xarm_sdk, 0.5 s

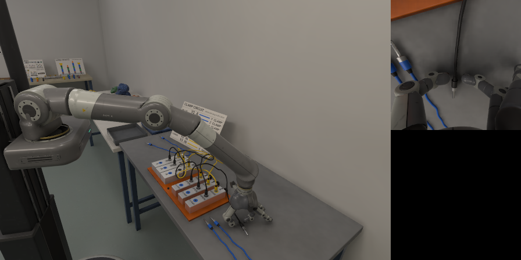R 767 -166 868, 3 1 -100, 100 8 3, 23, tips 0 -24 157, 30 125 156, 0 22 160, -30 123 159. Base. Camera 402 -811 1619, 21 89 -41, 98 -22 3
arm.set_servo_cartesian([767.1, -166.3, 868.5, 178.1, -0.2, 94.4])
arm.set_gripper_position(130)
arm.move_thumb(0.0, -24.4, 157.4)
arm.move_index(30.3, 125.0, 156.4)
arm.move_middle(0.0, 22.3, 160.0)
arm.move_ring(-30.3, 122.9, 158.6)
base.move(0.0, 0.0, 0.0)

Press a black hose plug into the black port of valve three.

arm.set_servo_cartesian([766.9, -167.3, 869.8, 178.1, -0.2, 94.4])
arm.set_gripper_position(65)
arm.move_thumb(0.0, -19.2, 157.4)
arm.move_middle(0.0, 14.2, 160.1)
arm.move_ring(-30.3, 124.6, 157.2)
base.move(0.3, 0.0, 0.0)
